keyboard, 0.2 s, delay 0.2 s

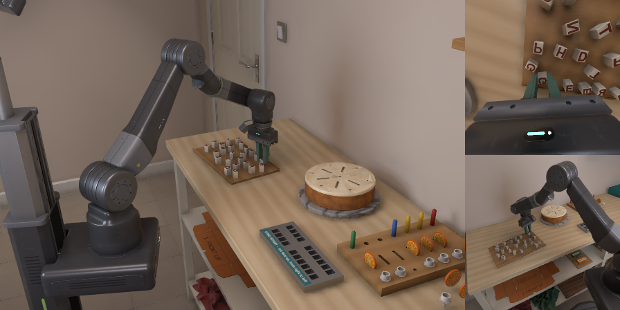R 81 759 1593, 0 100 -1, -68 0 73, 19. Base. Camera 802, -2 42 91, 100 4 0

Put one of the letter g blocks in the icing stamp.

> d6 r12 s28 q2 x7
